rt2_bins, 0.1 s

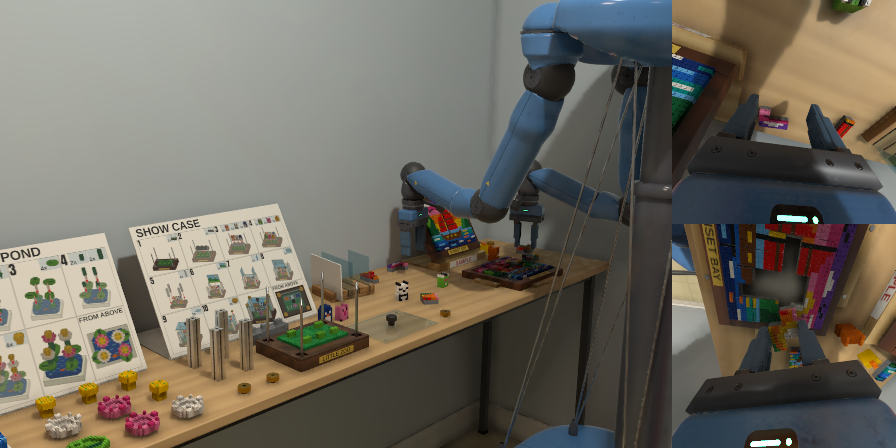R 353 -170 82, 0 0 -100, 95 32 0, 39. L 557 115 79, -1 -1 -100, -15 99 -1, 68. Base. Camera -801 1725 603, 71 -67 -21, -69 -72 0

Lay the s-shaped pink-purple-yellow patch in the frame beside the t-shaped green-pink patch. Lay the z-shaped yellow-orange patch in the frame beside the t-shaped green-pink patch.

0 130 137 124 128 129 109 177 143 128 124 128 128 128 71 128 128 128
